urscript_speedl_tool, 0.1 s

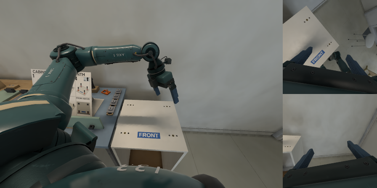R 475 266 -137, 33 12 94, 89 -38 -26, 110. L 114 284 334, 40 91 -13, 47 -32 -82, 110. Base. Head 33 39. Camera 1248, 0 63 78, 100 0 0

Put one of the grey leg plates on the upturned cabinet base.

speedl(in_tool([0.000, 0.000, 0.000, 0.00, 0.00, 0.00]), a=5) # right
rq_move(0) # right
speedl(in_tool([-0.018, -0.239, -0.085, 0.97, -0.17, 0.40]), a=5) # left
rq_move(0) # left
set_base([0.000, 0.000, 0.00])
set_head([0.00, 0.00])
